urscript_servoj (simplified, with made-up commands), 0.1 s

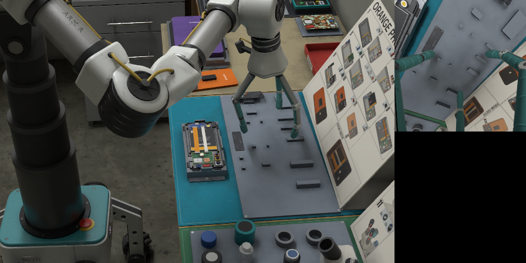R joints 50 40 -66 110 53 -92 53, 563 -159 53, 13 0 -99, 98 14 13, 114, tips 0 -64 200, 55 32 200, -55 32 199. Torso joints 392. Base. Camera 343 -1325 958, 3 78 -62, 100 -5 0
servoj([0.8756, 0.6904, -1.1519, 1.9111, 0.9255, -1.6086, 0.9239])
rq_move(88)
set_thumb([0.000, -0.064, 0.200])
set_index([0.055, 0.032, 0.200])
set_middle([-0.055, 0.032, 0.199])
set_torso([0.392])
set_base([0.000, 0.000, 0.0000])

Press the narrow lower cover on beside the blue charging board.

servoj([0.8890, 0.7260, -1.1790, 1.9521, 0.9585, -1.5993, 0.7332])
rq_move(118)
set_thumb([0.000, -0.053, 0.200])
set_index([0.045, 0.026, 0.200])
set_middle([-0.044, 0.026, 0.199])
set_base([0.000, 0.000, 0.0001])
